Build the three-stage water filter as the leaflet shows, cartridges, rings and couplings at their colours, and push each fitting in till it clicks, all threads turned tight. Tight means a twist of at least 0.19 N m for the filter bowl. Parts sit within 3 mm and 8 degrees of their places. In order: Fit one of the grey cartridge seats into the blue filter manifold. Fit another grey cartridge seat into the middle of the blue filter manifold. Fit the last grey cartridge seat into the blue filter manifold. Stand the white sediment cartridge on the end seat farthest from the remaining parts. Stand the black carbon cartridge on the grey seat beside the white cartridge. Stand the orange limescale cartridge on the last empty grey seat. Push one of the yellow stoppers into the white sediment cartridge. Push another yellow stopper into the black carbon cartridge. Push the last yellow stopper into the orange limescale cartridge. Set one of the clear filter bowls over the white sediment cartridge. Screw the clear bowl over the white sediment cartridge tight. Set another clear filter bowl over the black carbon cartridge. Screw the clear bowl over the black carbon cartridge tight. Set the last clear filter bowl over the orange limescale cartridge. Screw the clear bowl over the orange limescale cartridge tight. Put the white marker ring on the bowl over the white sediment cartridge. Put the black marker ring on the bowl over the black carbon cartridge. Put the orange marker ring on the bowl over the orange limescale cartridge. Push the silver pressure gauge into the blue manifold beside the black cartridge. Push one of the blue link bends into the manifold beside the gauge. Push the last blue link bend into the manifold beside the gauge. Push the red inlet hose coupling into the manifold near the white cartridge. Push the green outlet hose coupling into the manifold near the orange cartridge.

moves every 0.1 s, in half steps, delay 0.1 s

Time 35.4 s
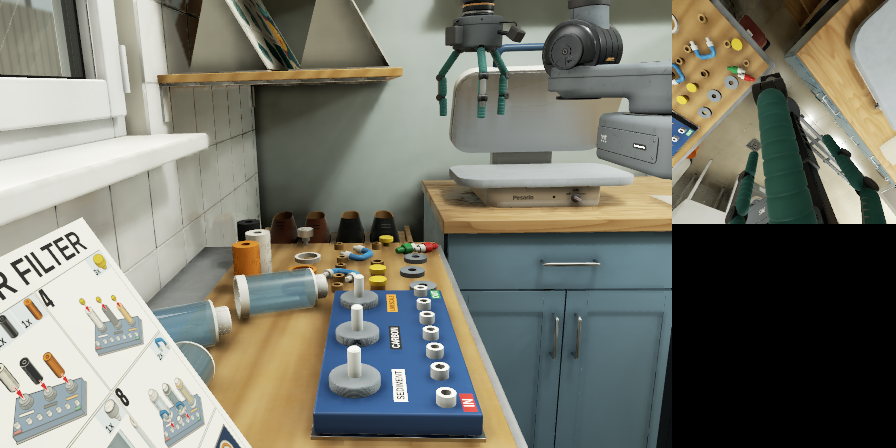C514 R574515549500600500508500600128e607414509

hold
R500504500
R500518500e500518500
R500534500e502536499
R500546500e500544500
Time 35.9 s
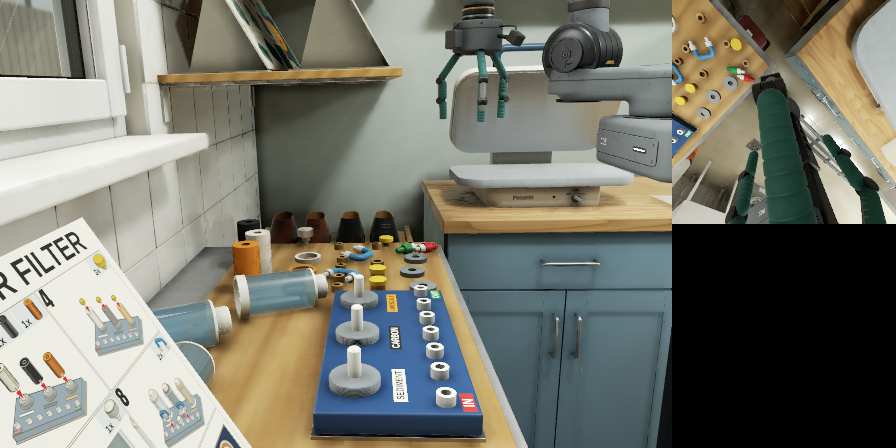C514 R574520549500600500508500600128e607418509

R500554500e496542505
R500548500e497542502
R500542500e500542500
R500540500e502542499
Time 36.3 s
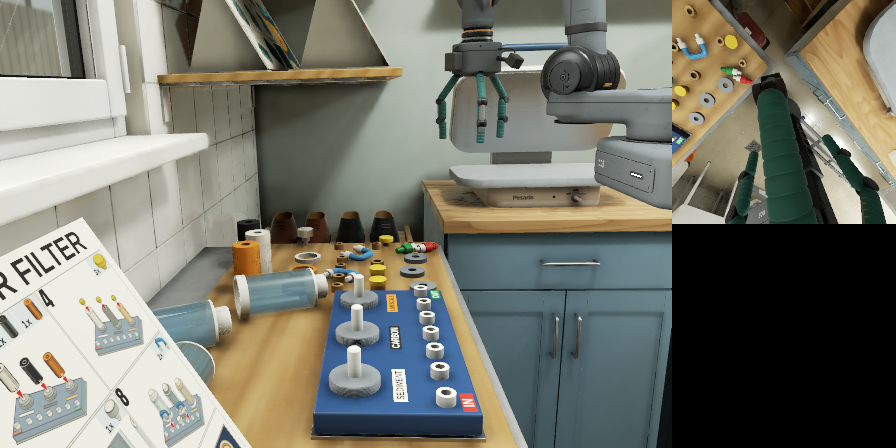C514 R574529549500600500508500600128e606425510

R500540500e502542499
R500532500e504542495
R500518500e504530495
hold
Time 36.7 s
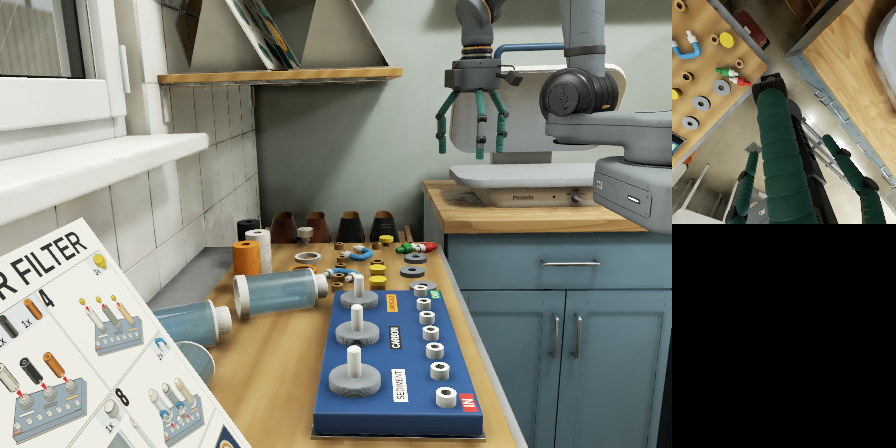C514 R574537549500600500508500600128e607435509

hold
hold
hold
R484514473500518500460
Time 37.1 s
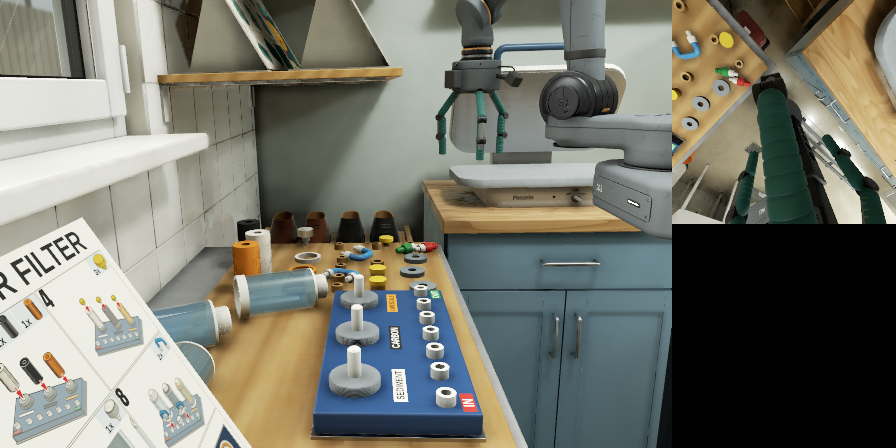C514 R574537549500600500508500600128e607435509

R465530442502538499460
R450540416502552499460
R443546401502562499460
R444548398502568499460
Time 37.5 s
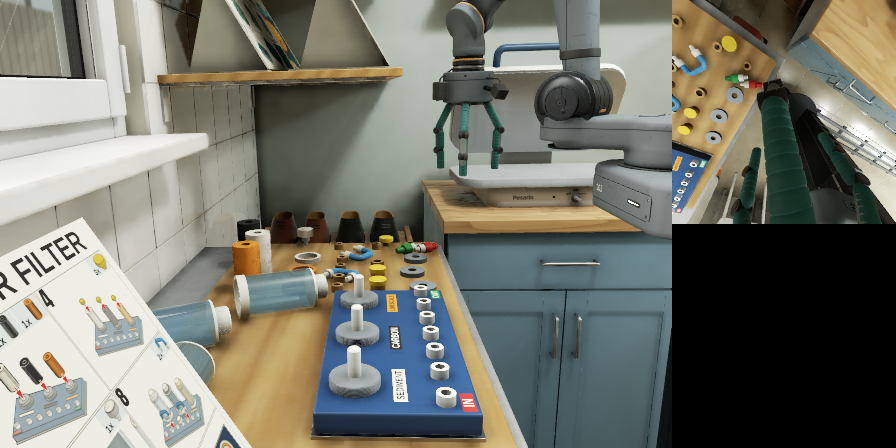C514 R566543536501600500537499593111e602435504

R443548397502568499467
R441548398502566499500
R440548396502568499500
R440548396500568500500
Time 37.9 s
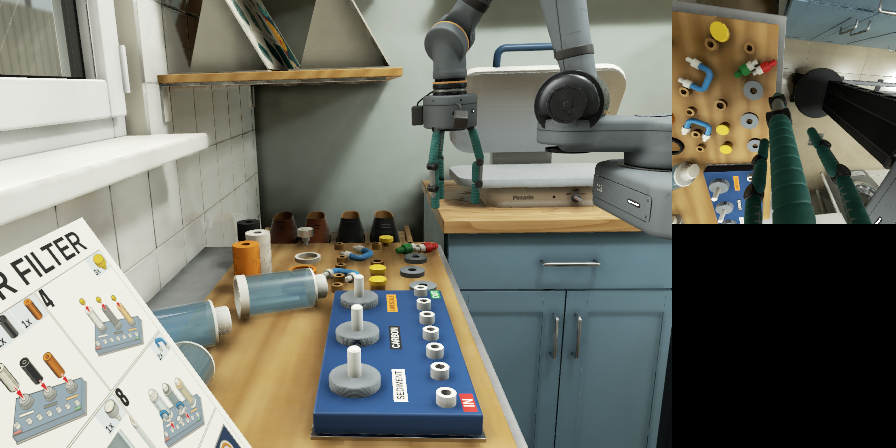C514 R552555511504600501582496558074e583437492

R441546398500568500500
R442546400502568499500
R443548401503566501500
R453546418501554502500
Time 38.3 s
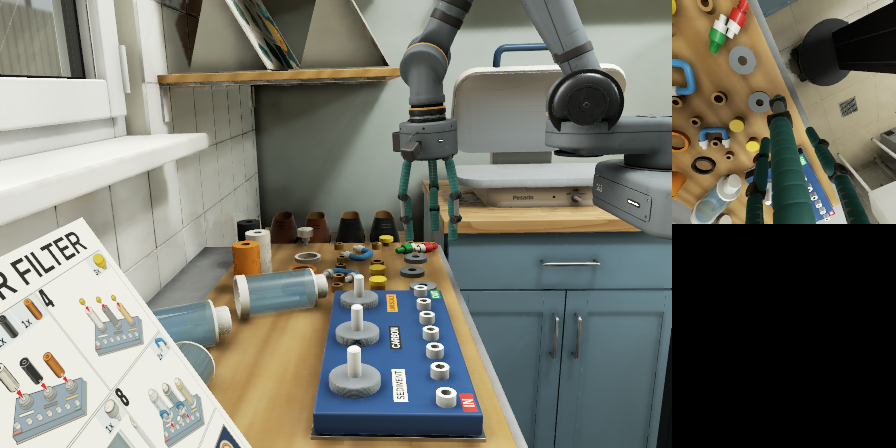C514 R541565491506600501598494517074e570441484

R468542442499538503500
R482532474499520503500
R493522492
R499514498
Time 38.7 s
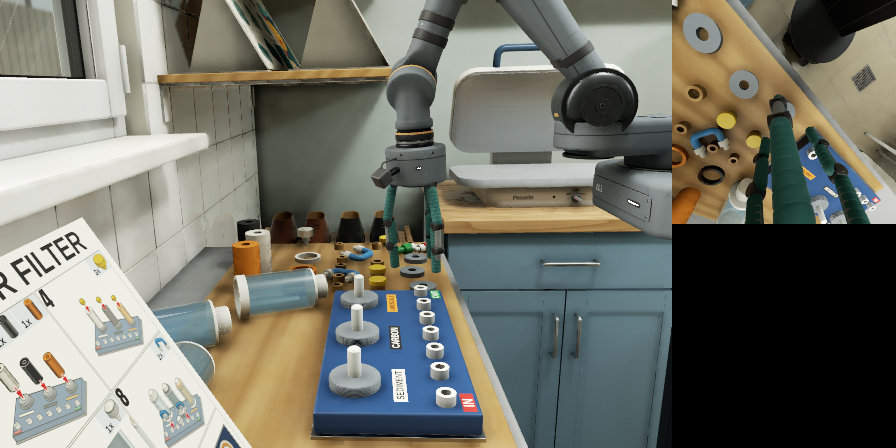C514 R535573481506600500600494493074e559448476

R500508500
hold
hold
hold
R504520502
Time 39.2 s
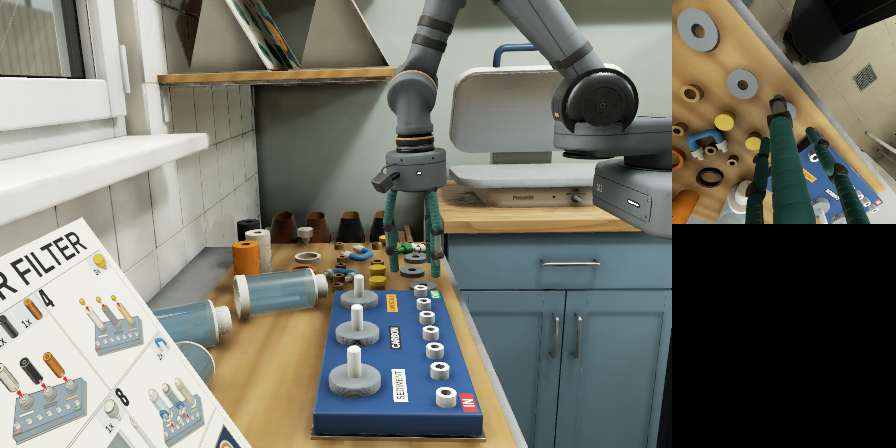C514 R535574481505600500600495493074e558448476

R505540504
R505544504
R505536504
R505520501
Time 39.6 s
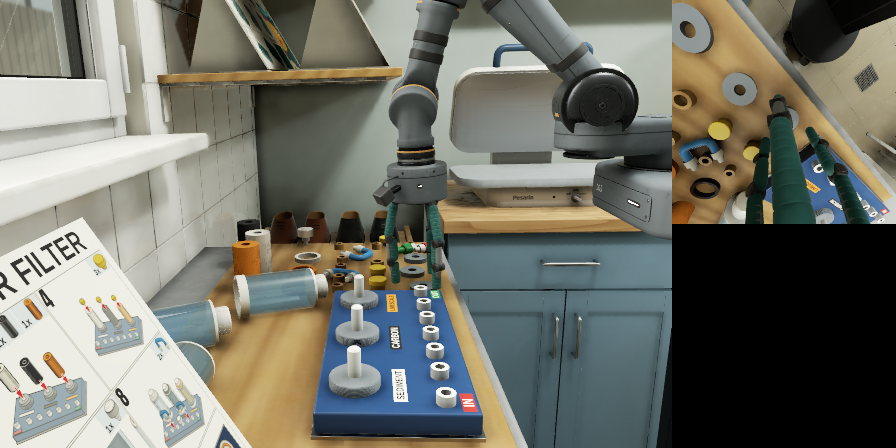C514 R536581481505600500600495493074e553452478

hold
hold
R498500501500500500460
hold
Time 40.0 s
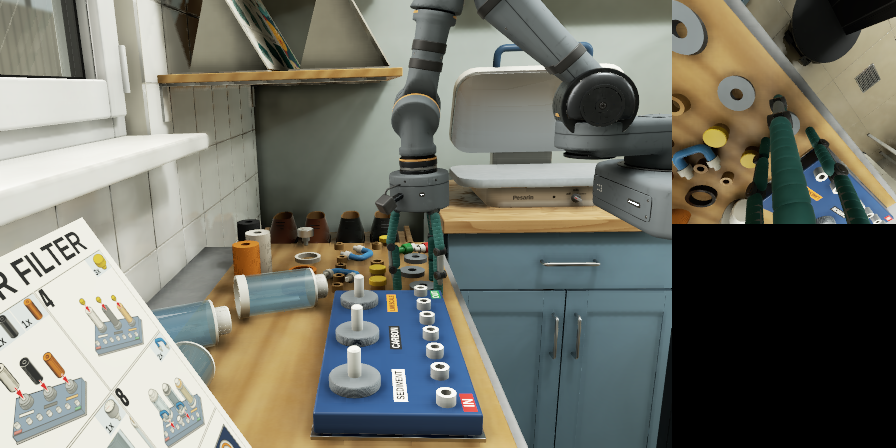C514 R537583482505600500600495493074e552454478

hold
hold
hold
hold
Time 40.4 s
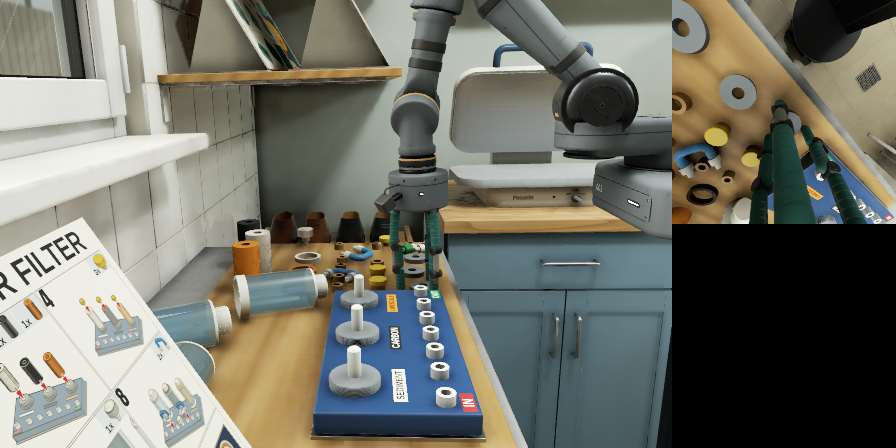C514 R536583482504600500600496494048e552454478

hold
hold
hold
hold
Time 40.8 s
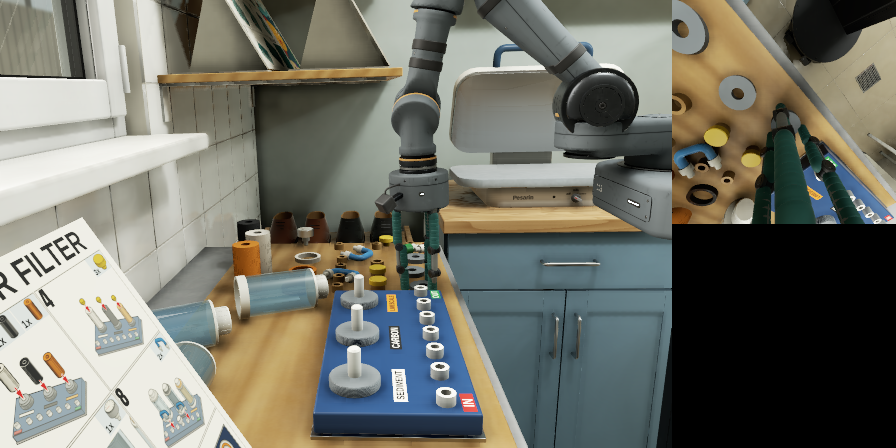C514 R536583482505600500600495493044e552454478

hold
hold
hold
hold
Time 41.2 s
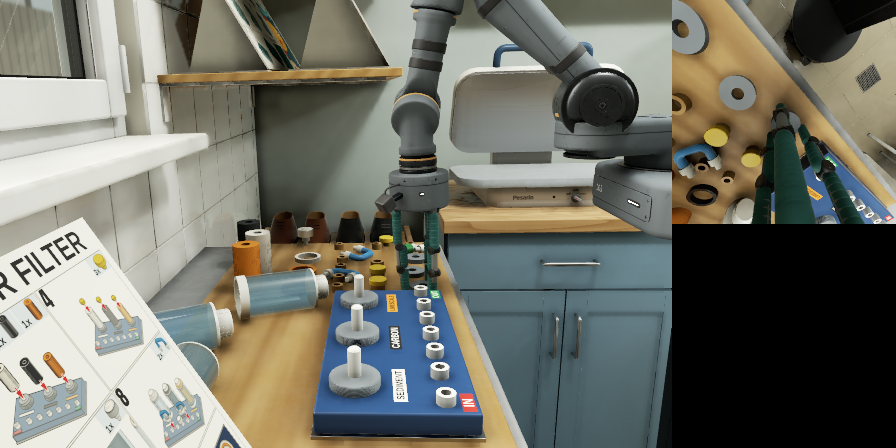C514 R536583482505600500600495493044e552454478

hold
hold
hold
hold
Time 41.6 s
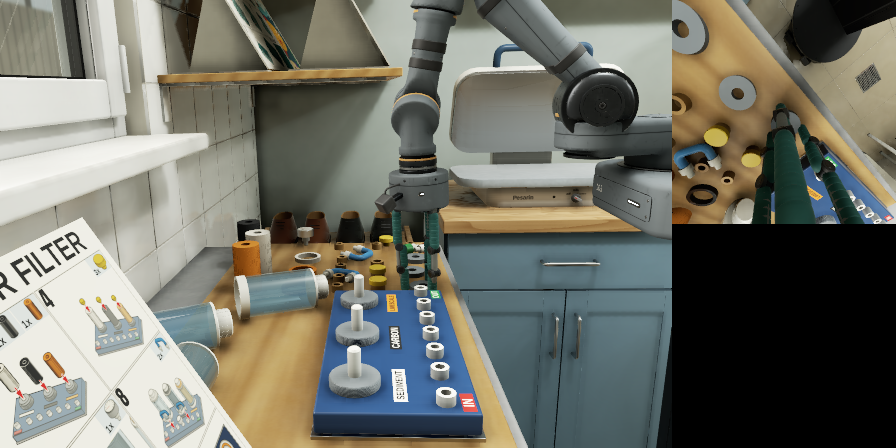C514 R536583482505600500600495493044e552454478

hold
hold
R498474489499498498500
R493448476498494497500
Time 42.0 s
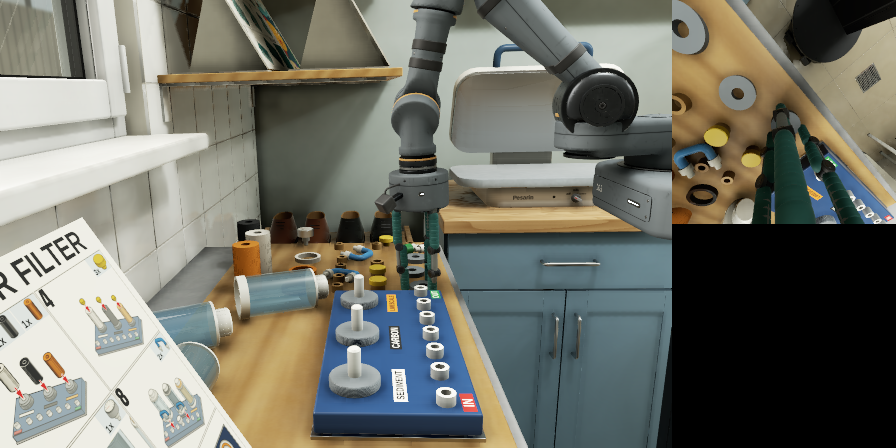C514 R537583481505600499600495493044e553452477

R478438443495480496500
R464446412491468493500
R457460393490462495500
R456474384490460499500
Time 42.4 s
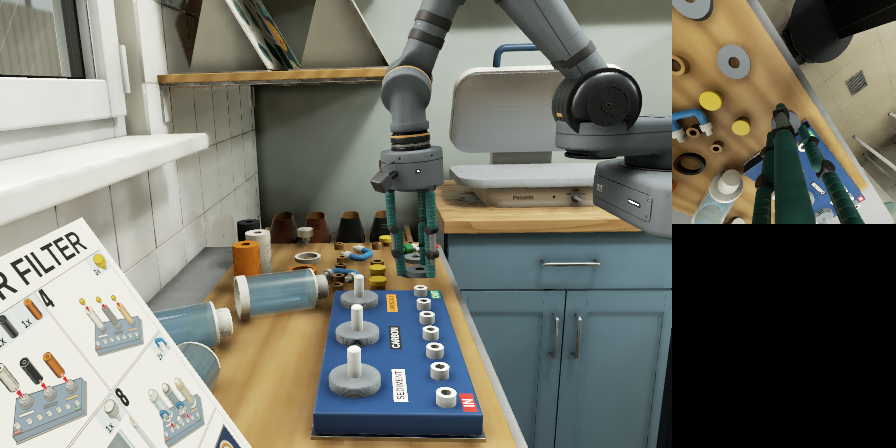C514 R531571468509600497599491510044e557449467

R463484380490460503500
R469490379491460505500
R472484379494460506500
R469476379495460508500
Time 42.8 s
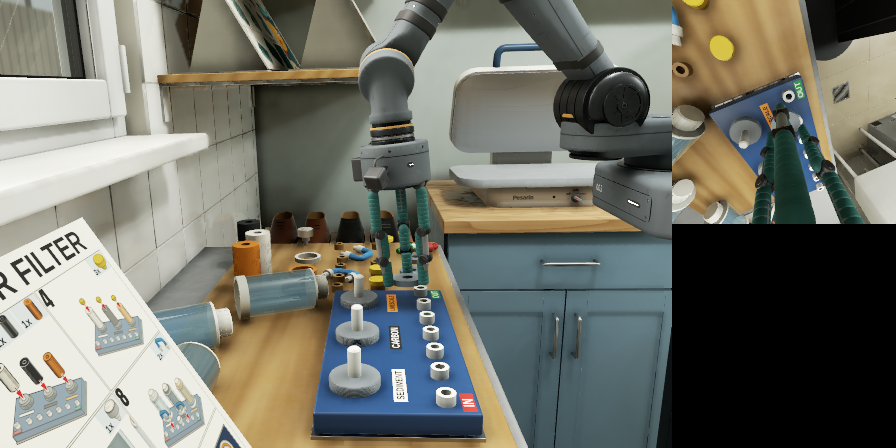C514 R524567446509599495593493536044e556450457

R464474382497462507500
R457476386498462508500
R452482389501464506500
R449488391503466505500
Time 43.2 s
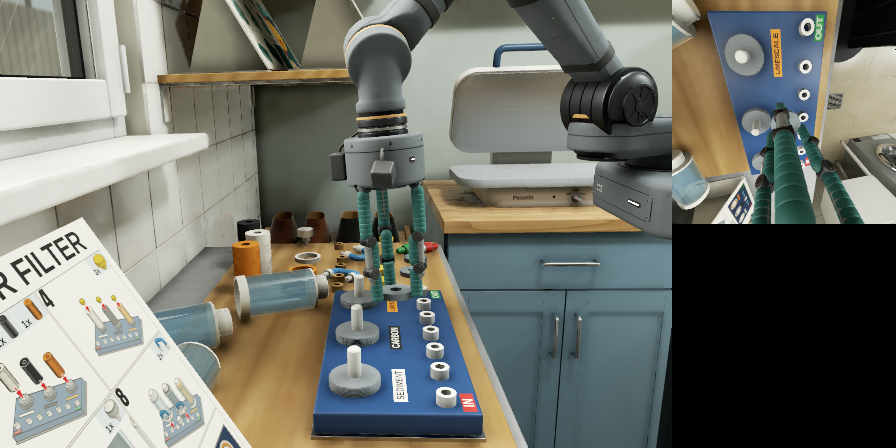C514 R516562421506600495579498561044e556454442

R452492396505470504500
R457492405505474504500
R463496419505478504500
R473504439502482503500
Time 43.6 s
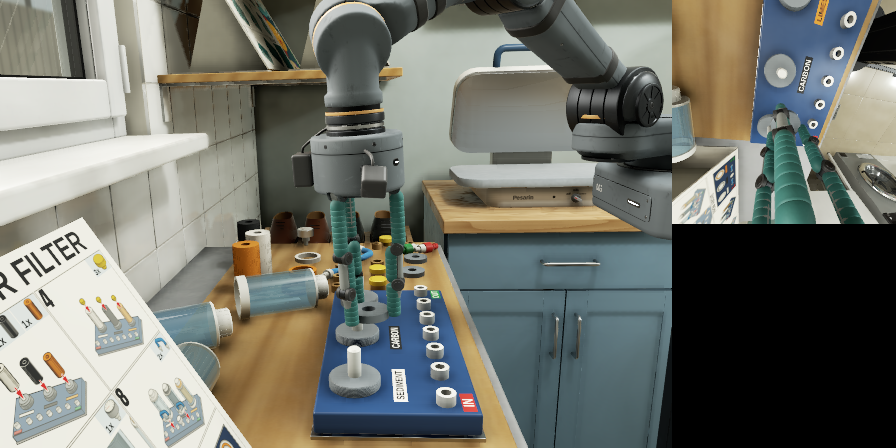C514 R506559396505600502561496579044e550473424

R482514462501490502500
R490518483
R495516496
R498510501498500501500
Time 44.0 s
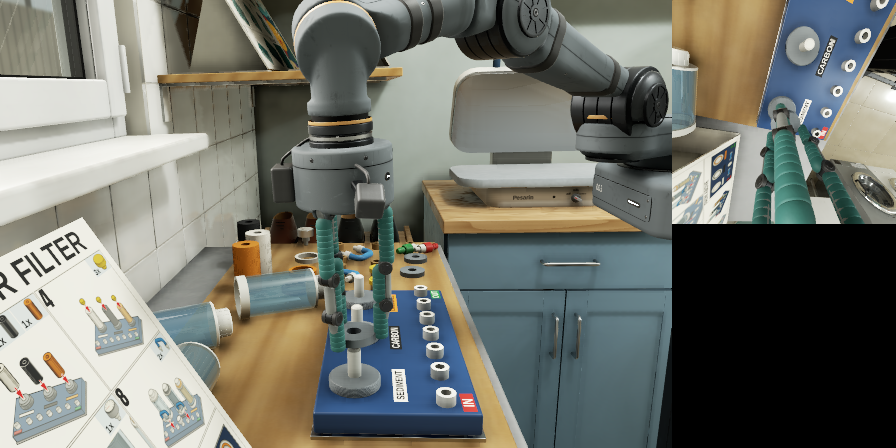C514 R503562389504600503556495583044e548481420

hold
hold
R500500500
hold
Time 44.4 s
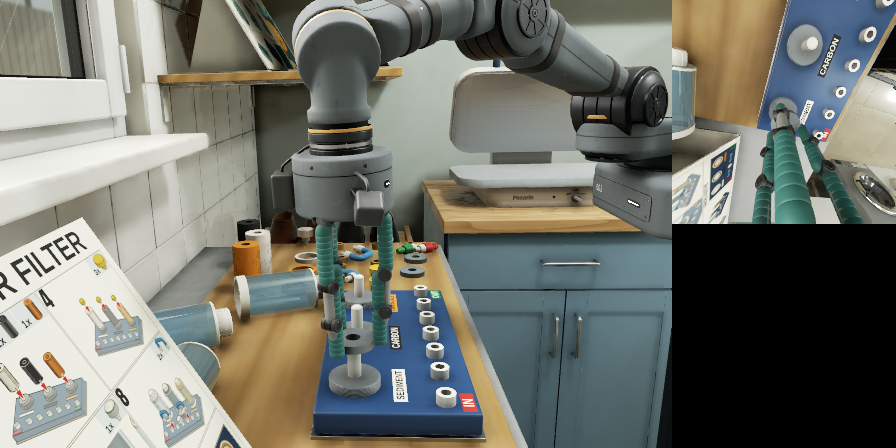C514 R502563389503600503556496583044e548480420

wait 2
R501502502
R502504503501500502500
R501508502
R500510500
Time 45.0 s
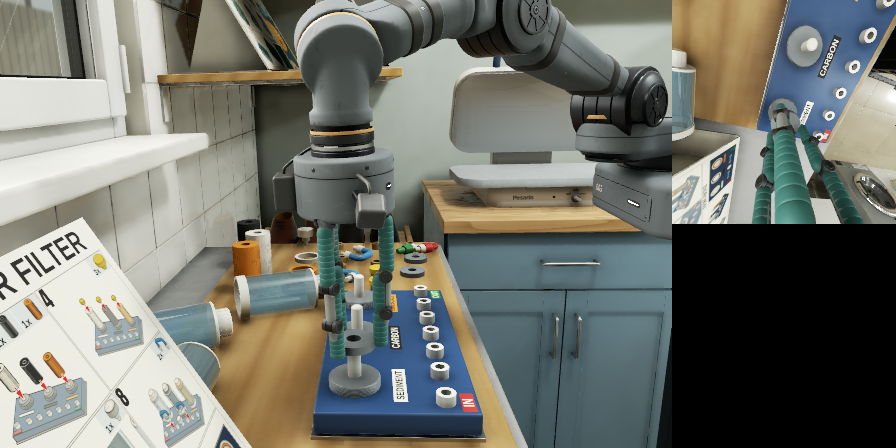C514 R503564390503600503556496583044e548479420

R500512500
R500512500
R500510500
R500510500
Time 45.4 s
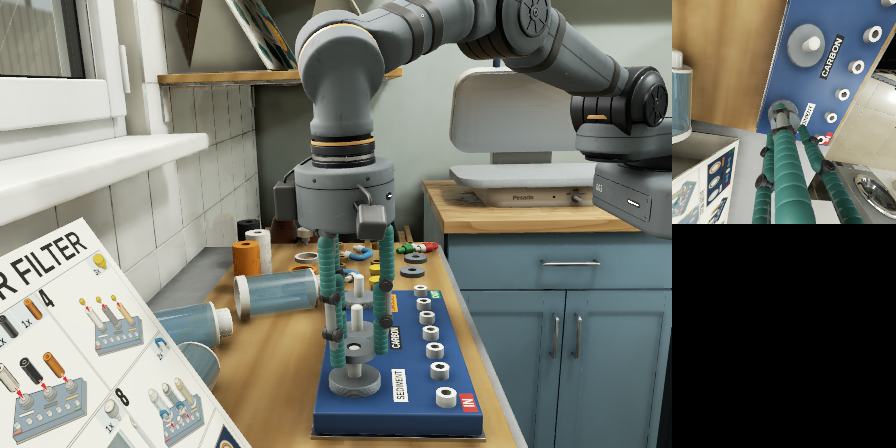C514 R503567390503600503556496583044e548480420

R500510500
R500512500
R500512500
R500512500
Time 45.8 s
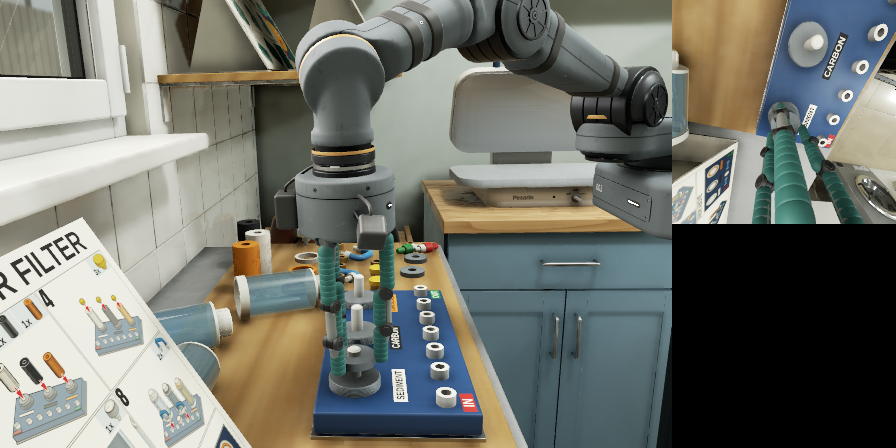C514 R503569390503600503556496583044e548481420

R500510500
R500510500
R500512500
R500512500
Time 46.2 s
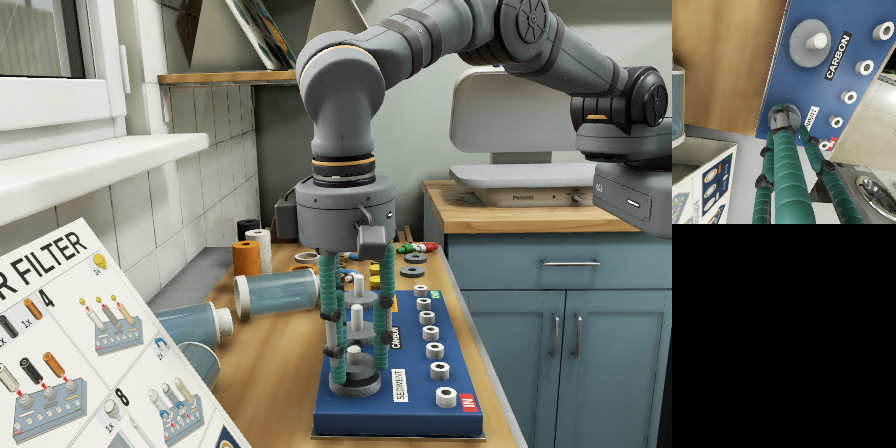C514 R503572390503600503556496583044e547482419

R500510500
R500510500
hold
R500500500
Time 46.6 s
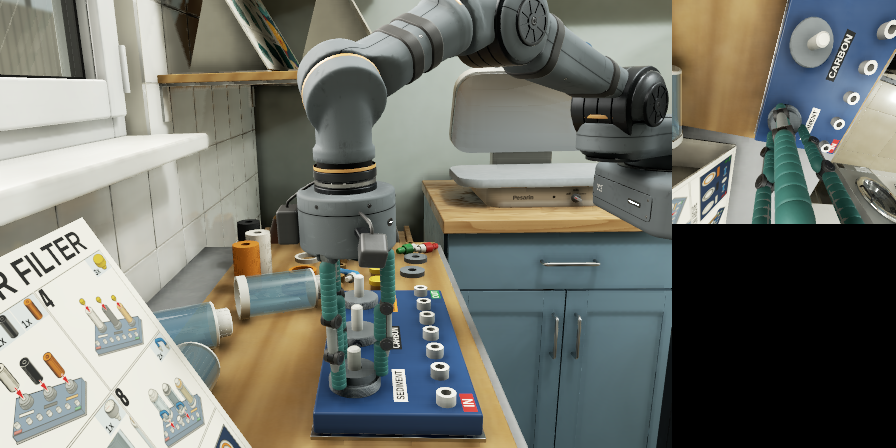C514 R503573390502600503556496583044e547483419

hold
hold
hold
hold
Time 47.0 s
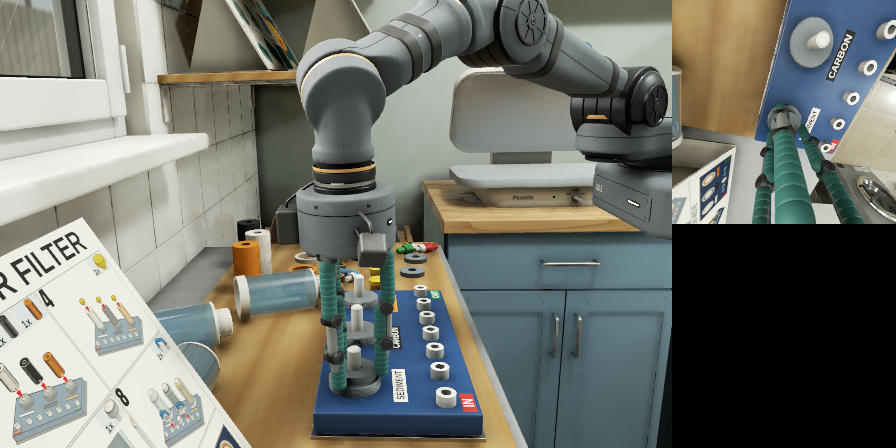C514 R503573390503600503556496583044e547482419

hold
R500500500500500500524
hold
hold
hold
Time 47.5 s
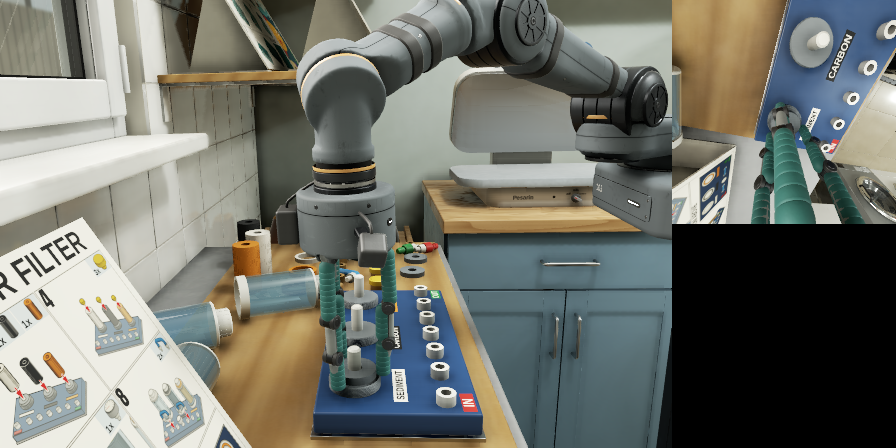C514 R503573390503600503556496583052e547482419

hold
hold
hold
hold
R501476513500504500500
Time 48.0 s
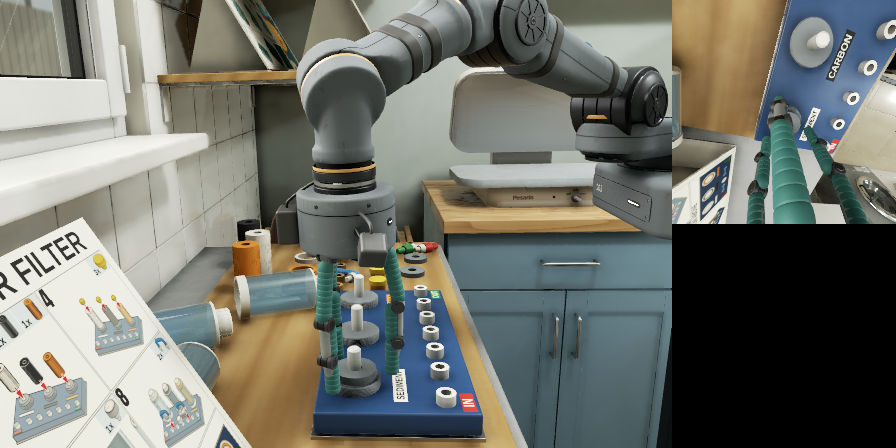C514 R503573390503600503556496583068e547482419

R503454533502512499506
R509448569504526500500
R517456602505538501500
R524468618504542500500
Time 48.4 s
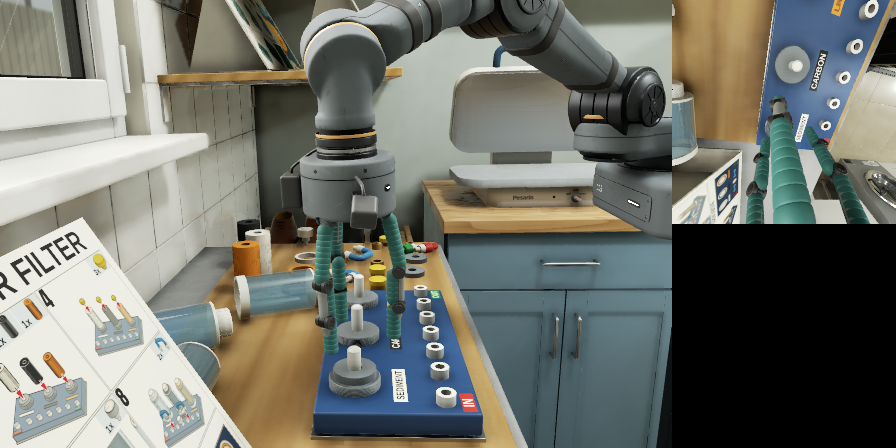C514 R505563403502600505570495571074e550468428

R530478624506542499500
R534488622506542499500
R534494622504544500500
R535498621503544501500
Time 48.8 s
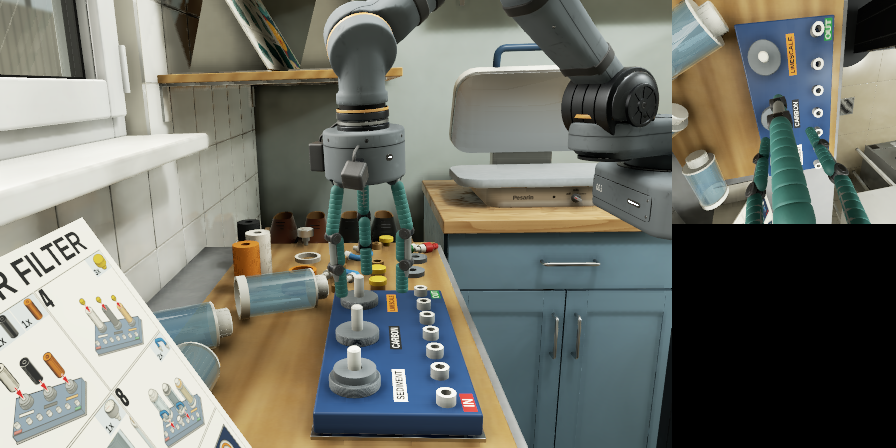C514 R511560426503600506587494549074e554457440

R536500623503544501500
R536500623503542501500
R536500623500542500500
R537502620500542500500
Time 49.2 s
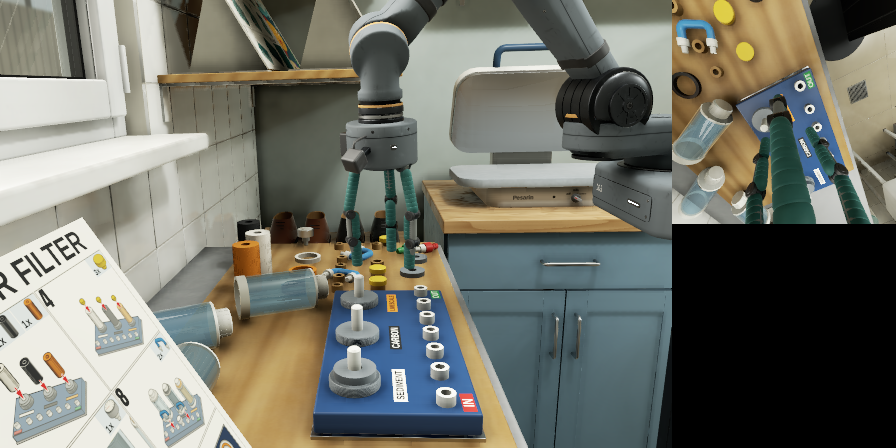C514 R519560456504600505599496515074e560447459

R537508620503542501500
R537516620503542501500
R536524618503540501500
R536532618500540500500
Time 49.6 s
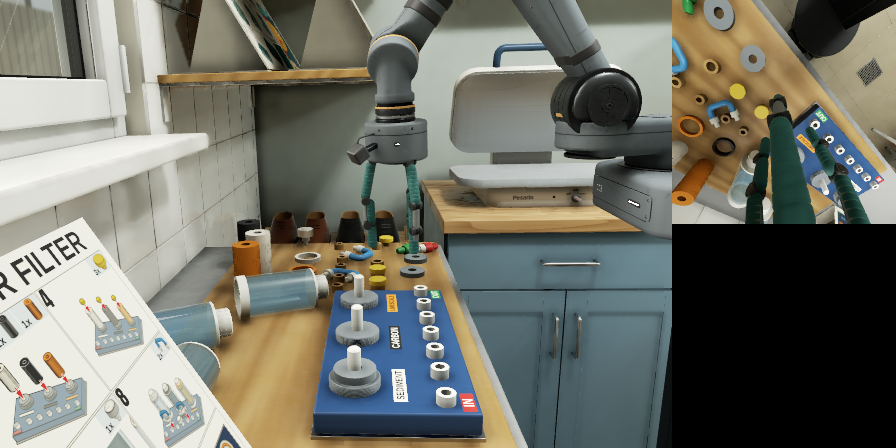C514 R527563482504600504599497483074e563445474

R535536609500538500500
R528538590503530501500
R521536562503522501500
R511528531
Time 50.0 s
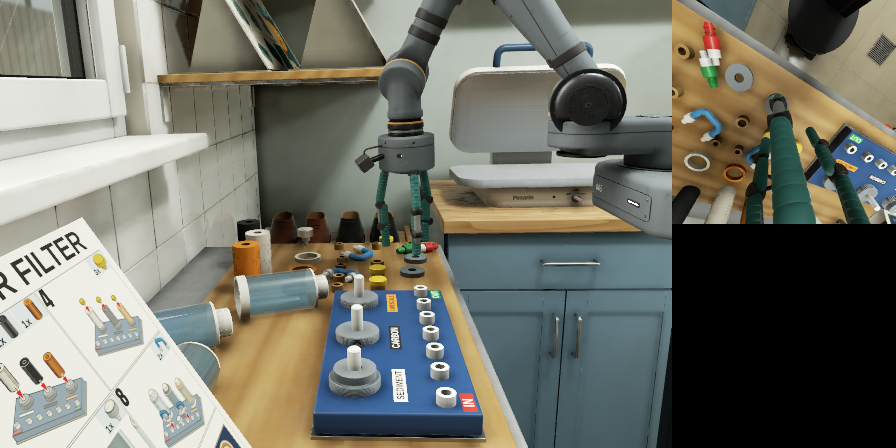C514 R534571501504600503592497461074e560448488

R504522511502504499500
R501514502
R497508499
hold
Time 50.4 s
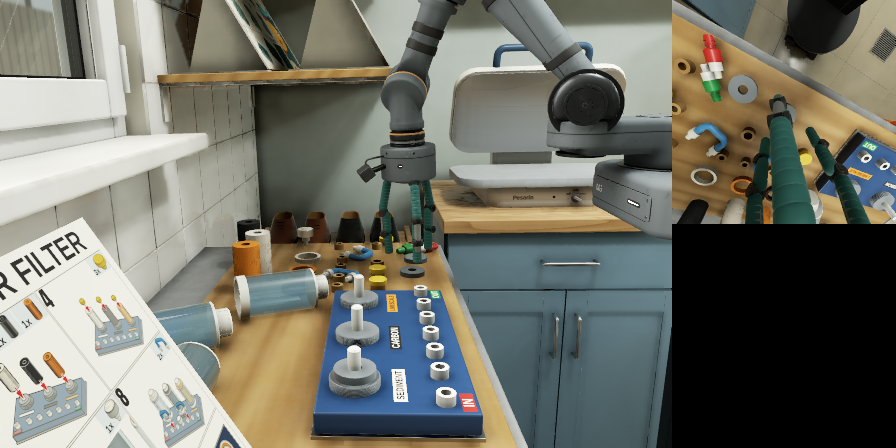C514 R534574503505600503591497459074e558450490

hold
R500500500
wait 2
R503520501
R504538500
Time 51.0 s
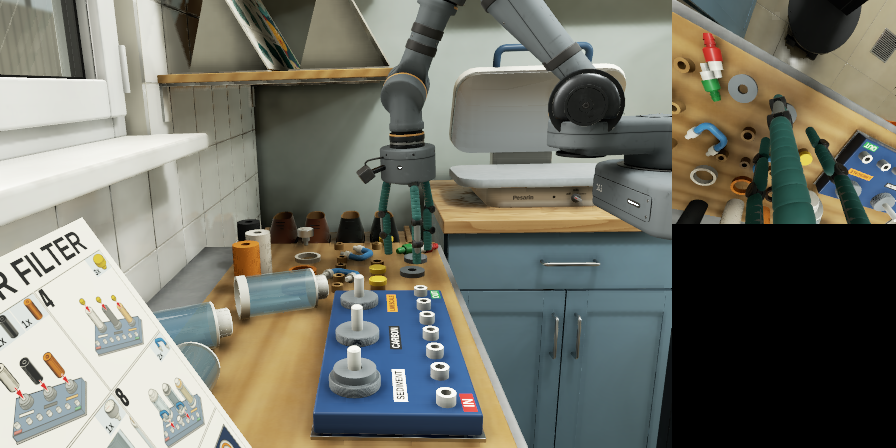C514 R534575503504600503591497459074e557451490

R503542501
R501532502
R502518499
hold
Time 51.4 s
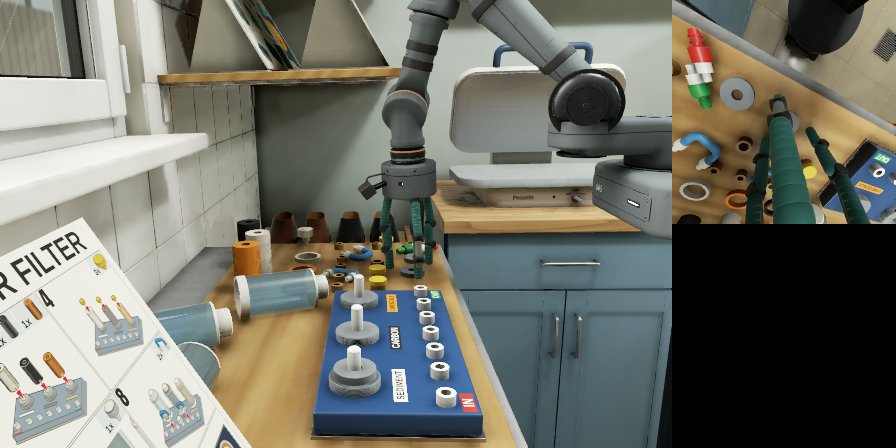C514 R535583503505600503591497459074e553455492

R500500500
R500500500501500502460
hold
R500500500
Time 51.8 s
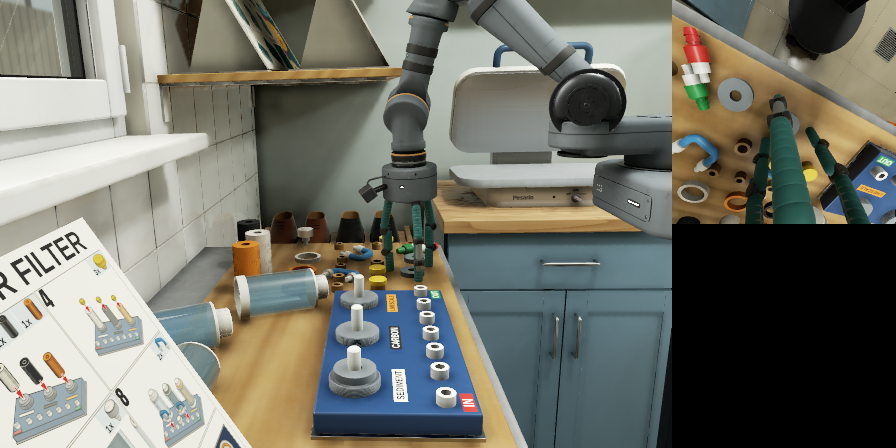C514 R535583503504600503591497459074e552455492

hold
hold
hold
hold
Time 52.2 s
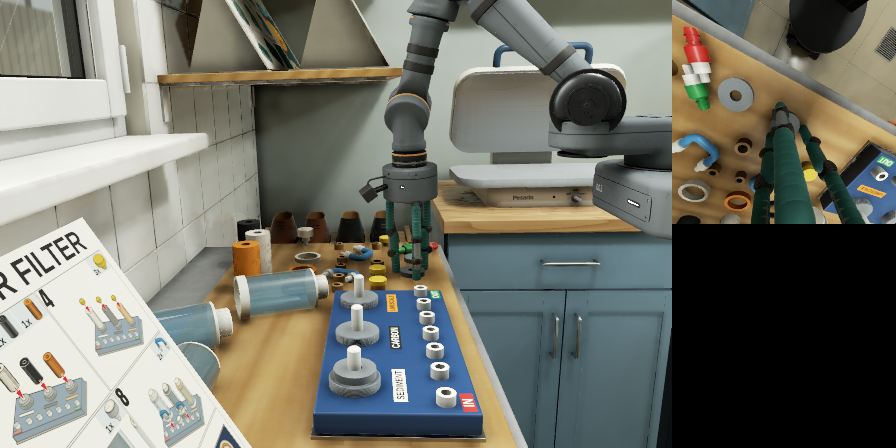C514 R535583503504600504591498459045e552455491

hold
hold
hold
hold
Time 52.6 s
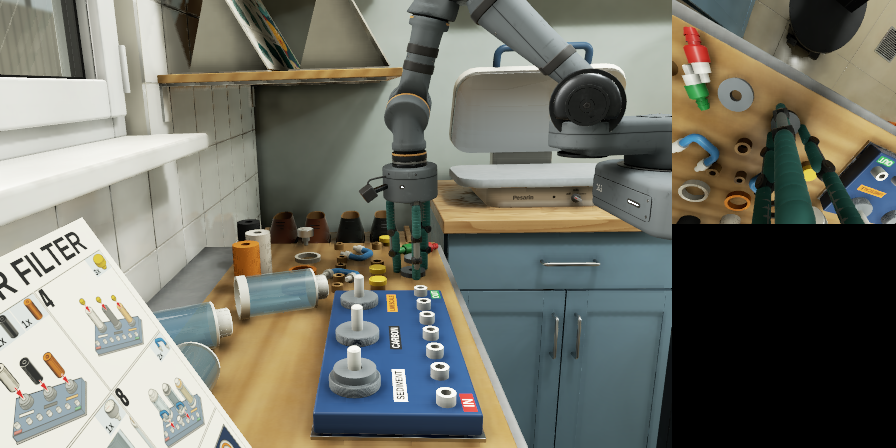C514 R535583503504600504591498459044e552455491

hold
R497472490498500501500
R490446476498502504500
R477438442496506509500
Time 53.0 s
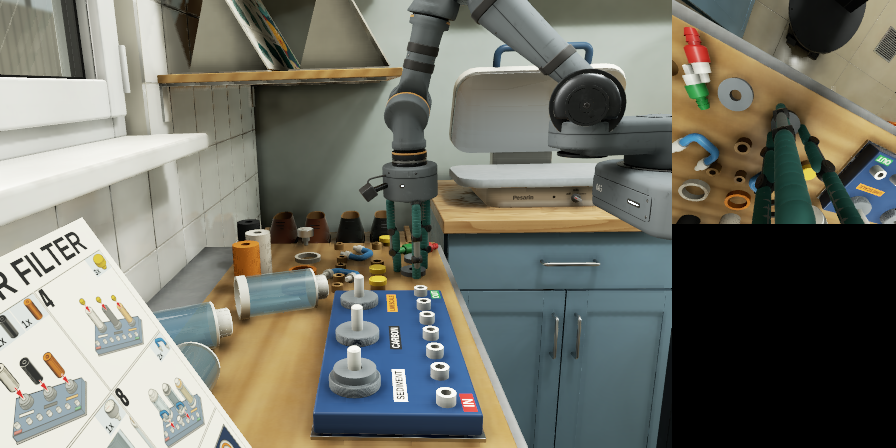C514 R534579501503600503591498459044e556451489

R465446407496508516500
R457448390497510518500
R458448388497510518500
R456452389496510516500
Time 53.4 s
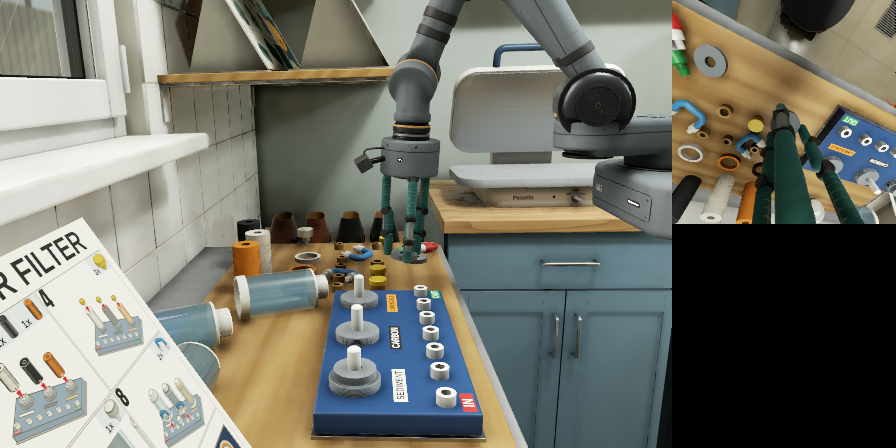C514 R527567482492600501588508453044e566444472

R456458389496510512500
R458468388496510505500
R459476385499510498500
R458486383499510491500
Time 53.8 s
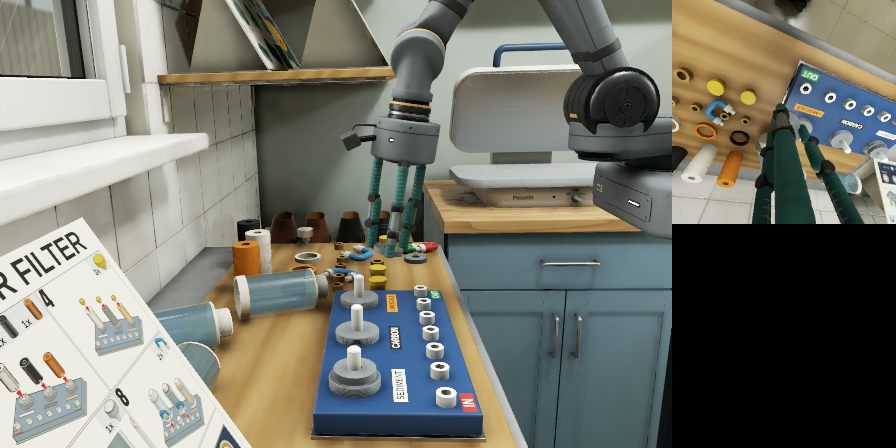C514 R519559461485599500584513447044e569443460

R458494380501510486500
R460498382499510482500
R460502386499510482500
R468508407498508485500
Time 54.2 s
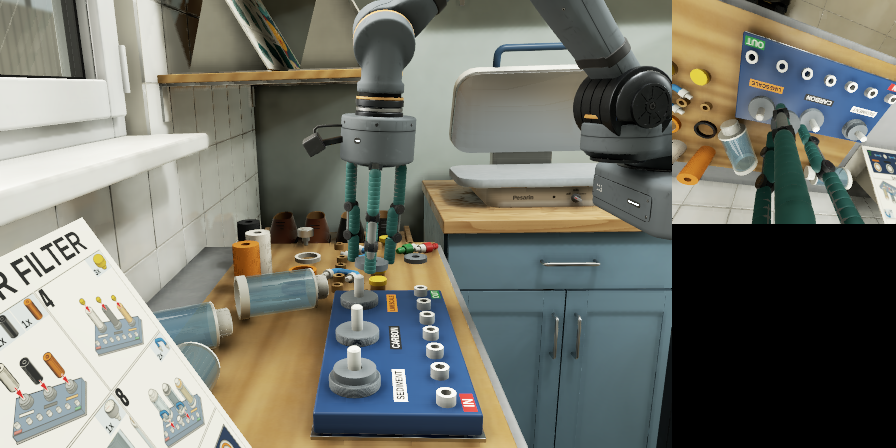C514 R509557432498600502580503440044e557454442

R478516432498504489500
R487520466498502497500
R494518490
R498512501
